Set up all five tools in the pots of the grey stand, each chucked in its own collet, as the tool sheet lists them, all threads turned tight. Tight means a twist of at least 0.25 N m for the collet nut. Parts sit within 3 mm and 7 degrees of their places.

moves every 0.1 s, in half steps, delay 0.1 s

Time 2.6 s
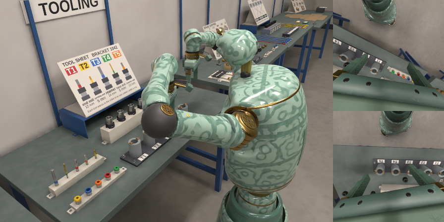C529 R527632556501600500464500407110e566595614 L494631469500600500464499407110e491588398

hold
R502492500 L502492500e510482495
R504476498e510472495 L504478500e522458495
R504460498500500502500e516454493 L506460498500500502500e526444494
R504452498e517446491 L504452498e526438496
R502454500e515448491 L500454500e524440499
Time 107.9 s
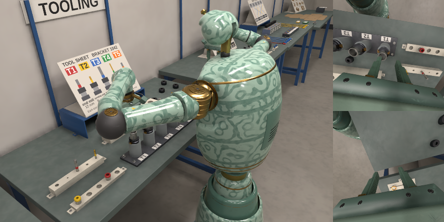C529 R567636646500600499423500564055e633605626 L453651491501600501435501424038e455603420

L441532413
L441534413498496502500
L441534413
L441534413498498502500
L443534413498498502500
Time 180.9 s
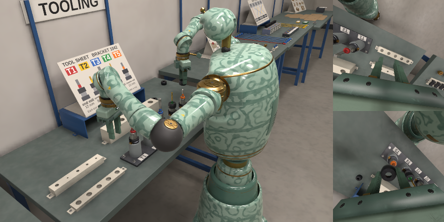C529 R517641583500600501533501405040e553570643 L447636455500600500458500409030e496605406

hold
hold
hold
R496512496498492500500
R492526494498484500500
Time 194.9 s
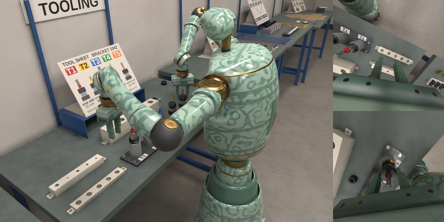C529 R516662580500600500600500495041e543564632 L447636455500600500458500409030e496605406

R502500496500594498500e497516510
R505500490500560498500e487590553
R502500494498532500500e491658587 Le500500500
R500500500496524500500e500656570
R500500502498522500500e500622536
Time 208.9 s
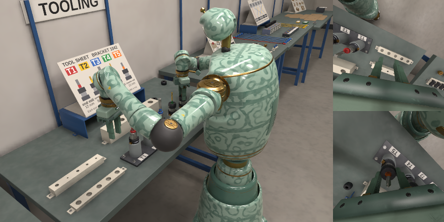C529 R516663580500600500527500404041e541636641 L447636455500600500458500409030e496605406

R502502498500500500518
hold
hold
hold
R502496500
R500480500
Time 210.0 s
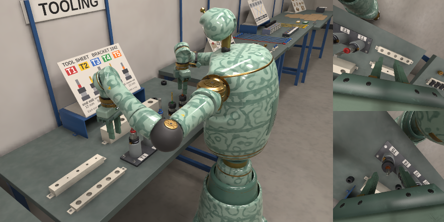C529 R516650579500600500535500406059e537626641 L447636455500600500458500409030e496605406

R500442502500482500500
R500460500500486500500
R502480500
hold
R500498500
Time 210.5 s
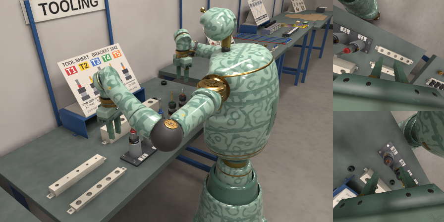C529 R516636580500600499550500413059e535612642 L447636455500600500458500409030e496605406

hold
B500500501
B500499508
B501496521
B502494536
B503492548
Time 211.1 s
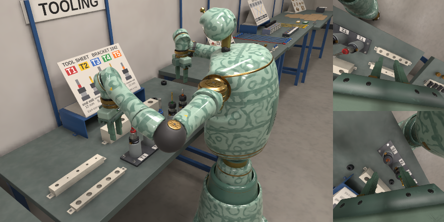C529 R514636578500600499552500415059e531612641 L449636451500600500461500408030e500605405

B503490558
B504489566
B504489569
B504489569
B504489566
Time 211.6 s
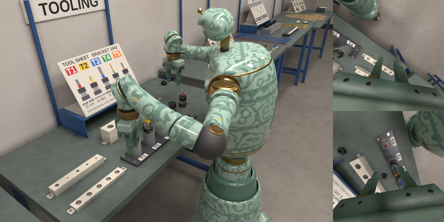C529 R503636568500600499570499429059e505612633 L468636430500600500482500402030e528605395

B503490559
B503492549
B502494537
B501496521
B501498508
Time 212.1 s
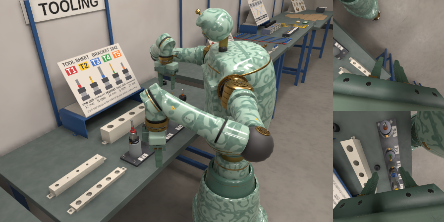C529 R495636556500600500584499445059e483612620 L490636413500600500504500400030e556605393

hold
hold
hold
R502500500
hold
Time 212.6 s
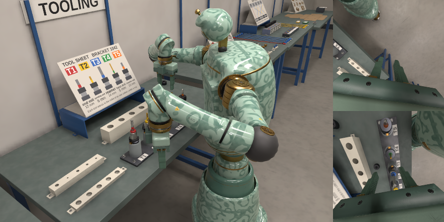C529 R494636556500600499584500446059e482612620 L491636413500600500504500400030e557605393

hold
hold
R484514501500482500506
R464534502500460500500
R450554503500444500500
R440570504500430502500
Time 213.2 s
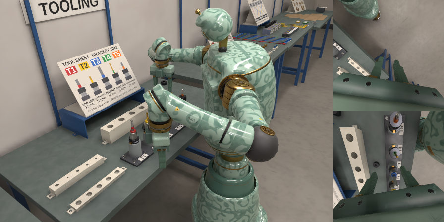C529 R489641556501600499593499464065e483613622 L491636413500600500504500400030e556605393

R438578504500424502500
R440582504500422502500
R442584505500424502500
R446586503500424502500
R454588503500424502500
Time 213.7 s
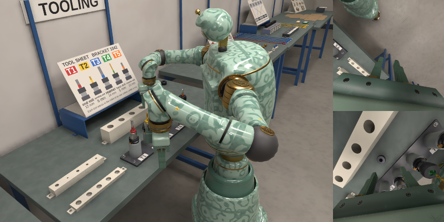C529 R471667557501600500591499542065e486620627 L491636413500600500504500400030e556605393

R464588502500428502500
R480570501498452502500
R492550500498474502500
R498526500
R500508500500498502500
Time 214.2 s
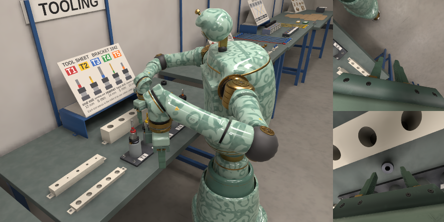C529 R466683558501600500568500574065e487625626 L491636413500600500504500400030e556605393

hold
hold
R500518496
R498536494
R500542496
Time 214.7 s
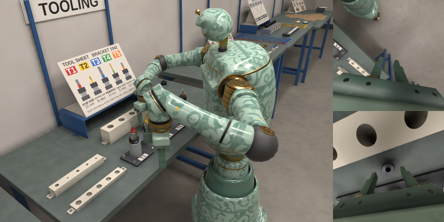C529 R466688557500600500567500574065e488628625 L491636413500600500504500400030e556605393

R500534500
R500520502
hold
hold
R502498500500500500460
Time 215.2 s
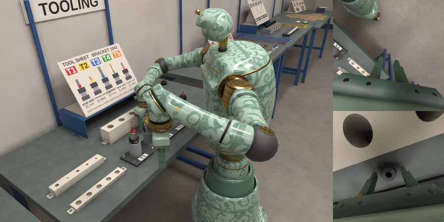C529 R465693557500600500568500574065e488631625 L491636413500600500504500400030e556605393

R502498500500500500460
R500498500500500500460
R500500500500500500490
R500498500500500500490
R502498500500500500490
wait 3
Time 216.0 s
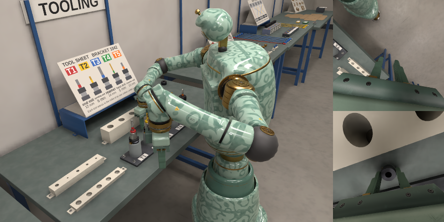C529 R466693557500600500568500574041e488631625 L491636413500600500504500400030e556605393

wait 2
R500484500500484500500
R500468498500464500500
R500456492500446500500
R499450486500430500500
R499450478500424500500
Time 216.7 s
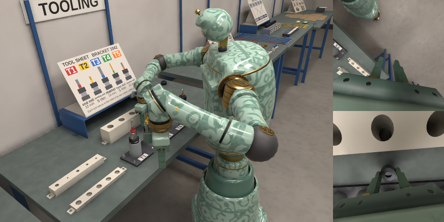C529 R465684555500600500533500594041e486623624 L491636413500600500504500400030e556605393

R498452474502424500500
R496452474502422500500
R496454472500422500500
R496456468498424500500
R496456468500424500500
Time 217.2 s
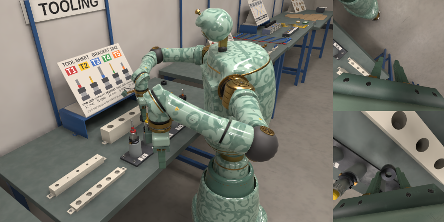C529 R464673548500600500467500594041e482612618 L491636413500600500504500400030e556605393

R496456466500422500500
R496458464500422500500
R496460466500422502500
R496460466500422502500
R496460464500424500500
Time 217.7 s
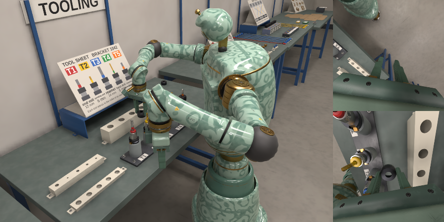C529 R463661538500600500411500546041e479601609 L491636413500600500504500400030e556605393

R496460462500422500500
R494460462500422500500
R494460464500422500500
R496462462500422500500
R496462462500422500500
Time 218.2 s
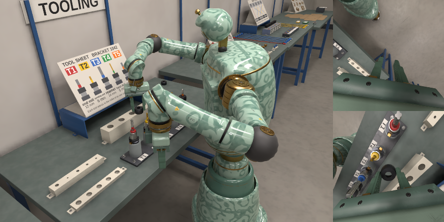C529 R461650528500600500404500472041e479590598 L491636413500600500504500400030e556605393

R496462460500422500500
R494464460500422502500
R494464460500422502500
R496466460500422500500
R495468456500422500500
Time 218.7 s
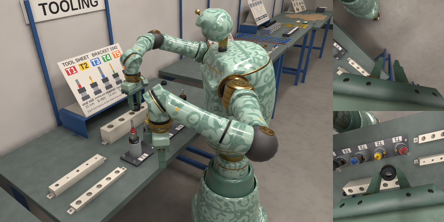C529 R459640516500600500449500414041e482582586 L491636413500600500504500400030e556605393

R493470456500422500500
R493474452500422500500
R493484452500422500500
R494504458500424502500
R496524468498432502500
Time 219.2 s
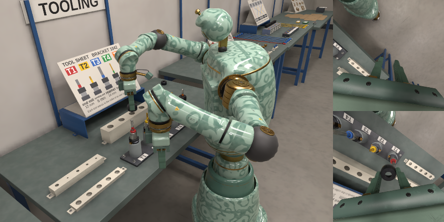C529 R457635503500600500529500404041e486580569 L491636413500600500504500400030e556605393

R499534482498454500500
R500532492500476500500
R500518498500490500500
hold
R502498502
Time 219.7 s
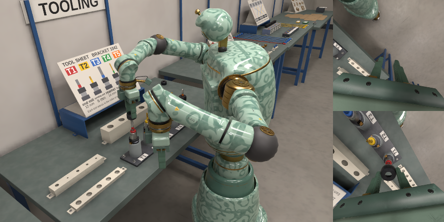C529 R457642500500600500550500414041e486583566 L491636413500600500504500400030e556605393

hold
R500502500
R500516500502496502500
R500530498502494502500
R500534498500494500500
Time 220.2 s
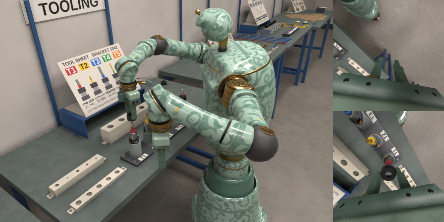C529 R457646500500600501552501415041e485585566 L491636413500600500504500400030e556605393

R498534500500494500500
R500532502500496500500
R500530502500496500500e492526504
R500532502500494500500
R500534500498494500500
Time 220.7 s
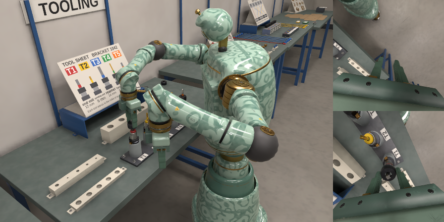C529 R456655500500600501557500418041e483592566 L491636413500600500504500400030e556605393

R502528500
R502518500
R502514502
R500512502
R500508500
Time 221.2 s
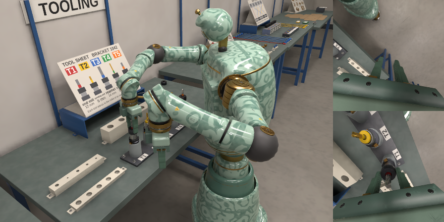C529 R456661500500600500558500418041e482595567 L491636413500600500504500400030e556605393

hold
hold
R500502502500542500500
R500502502500588500500
R500502502500604500500
